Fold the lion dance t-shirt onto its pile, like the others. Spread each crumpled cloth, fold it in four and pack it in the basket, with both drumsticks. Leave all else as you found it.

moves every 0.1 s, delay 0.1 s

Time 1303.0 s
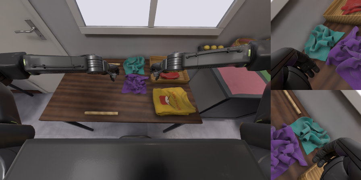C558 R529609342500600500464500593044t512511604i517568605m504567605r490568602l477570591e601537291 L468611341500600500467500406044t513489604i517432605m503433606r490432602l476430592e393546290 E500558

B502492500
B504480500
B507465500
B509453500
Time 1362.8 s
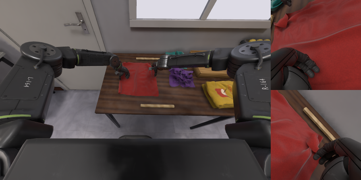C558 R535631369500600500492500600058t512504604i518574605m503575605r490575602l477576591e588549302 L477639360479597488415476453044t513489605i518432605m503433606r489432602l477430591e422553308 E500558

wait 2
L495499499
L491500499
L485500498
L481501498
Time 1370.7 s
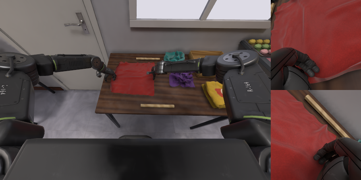C558 R536642370500600500499500600058t512504604i517574605m503575605r490575602l477576591e584558304 L451640357479597489414476454044t513489605i518432605m504432605r489432602l477430591e404555299 E500558

hold
hold
Lm500501500
hold
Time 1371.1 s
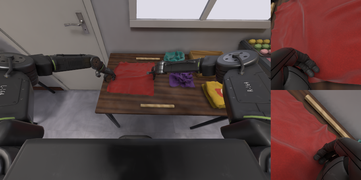C558 R536642370500600500499500600058t512504604i517574605m503575605r490575602l477576591e584558304 L450640357479597489415476454044t513489605i518432605m503432605r489432602l477430591e403555299 E500558

Rm501501501 L496499499t500506500i500495500m500494500r500494500l500494500
R500500499 L489498499t500507500i500493500m500492499r500493500
R500499499 L486496500500499500500m500492499
R500497499 L488493501501497499500m500497500l501499500
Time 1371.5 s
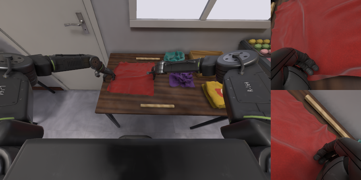C558 R536642370500600500499500600058t512504604i517574605m504575605r490575602l477576591e584558304 L448639357479597489415476454055t512494605i518427605m503426605r489426602l476424591e402555298 E500558

R500496499 L493489504501493498500
R500494499m500501501 L498484508502489497500
R500493499 L501481512503484495500m500501500
R500492498m499499499 L502480515505480495500m500501500e499487500
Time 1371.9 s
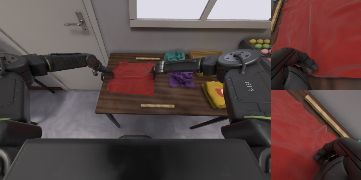C558 R536641370500600499499501600059t512504604i517574605m504576606r490575602l477576591e584557304 L446636358482598488418478448058t512496605i518425605m503424605r489425602l477424591e400554297 E500558

R500493498 L502483517505478494500e500487501
R499492499500501501500 L503487517506477495500e504488503
R499493500 L505493517506478495500e504495503
R497492501500502501500 L508497517506478495500e506501505
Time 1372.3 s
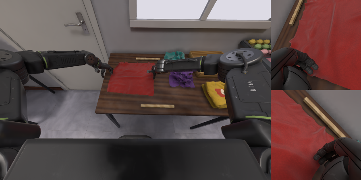C558 R535639370500600499500501600058t512504604i517574605m503575605r490575602l477576591e585556304 L447632364490599490431486429058t512496605i518425605m503425605r489425602l477424591e400550296 E500558

R496493501500503500500 L510499518506479495500e507505506
R495494501500504500500 L512500518506479496500e510505508
R495496501500504500500 L514501518506479497500
R496497501500503500500 L515502517506479497500
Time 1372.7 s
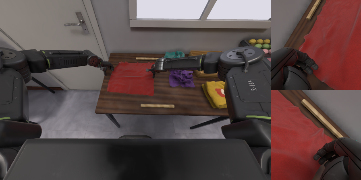C558 R534637370500600499503501600058t512504604i517574605m503575605r490575602l477576591e584555304 L450631370496600494448493415058t512496605i518425605m503425605r489425602l477424591e402550298 E500558

R496499500500503500500 L515502516505480498500
R496500500500503500500 L515503515505481498500
R495501500500503500500 L514503514504482499500
R496501500 L512504513503483499500
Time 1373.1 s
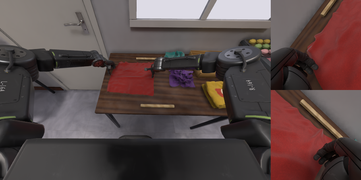C558 R533637371499600499506501600058t512504604i517574605m503575605r490575602l477576591e583555305 L454632375499600498466498406058t512496605i518425605m503425605r489425602l477424591e406551301 E500558

R497502500 L511507511502485500500
R498502499 L509513509501487500500
L507514506501490500500
R499501499
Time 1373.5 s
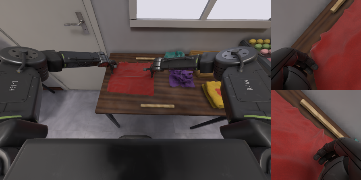C558 R532637371499600499507501600058t512504604i517574605m503575605r490575602l477576591e581556305 L458635379500600500481500402058t512496605i518425605m503425605r489425602l477424591e411554303 E500558

hold
L501502499
hold
hold
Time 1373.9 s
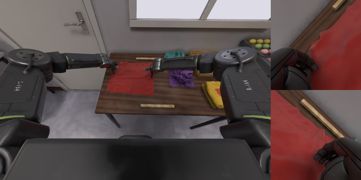C558 R531638371499600499507501600058t512504604i517574605m503575605r490575602l477576591e581556305 L459637379500600500485500401058t512496605i518425605m503425605r489425602l477424591e413556304 E500558

hold
R500501499 L500501498
R501503499501501500500 L499504498
R501506498 L499507497
R501507498 L499509496
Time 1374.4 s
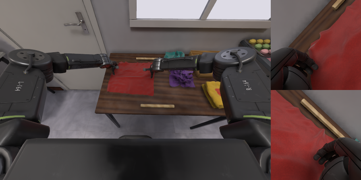C558 R531638371499600499508501600058t512504604i517574605m503575605r490575602l477576591e581556305 L459638379500600500485500401058t512496605i518425605m503425605r489425602l477424591e413557304 E500558

R501508499501500499500 L499509496
R501507499 L499508496
hold
R501502499501500500500
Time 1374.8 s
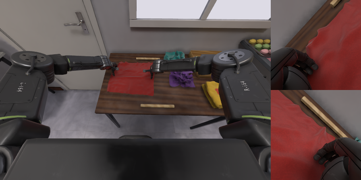C558 R532641371500600500508500600058t512504604i517574605m503575605r490575602l477576591e581558305 L458640378500600500485500401058t512496605i518425605m503425605r489425602l477424591e413559304 E500558

hold
hold
hold
hold
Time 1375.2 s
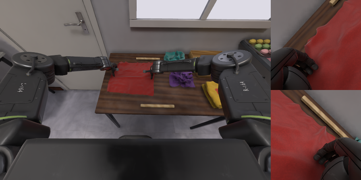C558 R532641371500600501508499600058t512504604i517574605m503575605r490575602l477576591e581559305 L458641378500600500485500401058t512496605i518425605m503425605r489425602l477424591e413559304 E500558

R500500499 L500500499
R500501499 L500502499
R500502499 L500503499
R500503499 L500504498
R500503499 L500505498
R500503499 L500505498
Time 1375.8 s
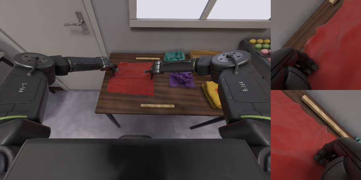C558 R532642371500600501508499600058t512504604i517574605m503575605r490575602l477576591e580559305 L458642378500600500485500401058t512496605i518425605m503425605r489425602l477424591e413560304 E500558

R500504499
hold
R500503499 L500504499m501501501
hold
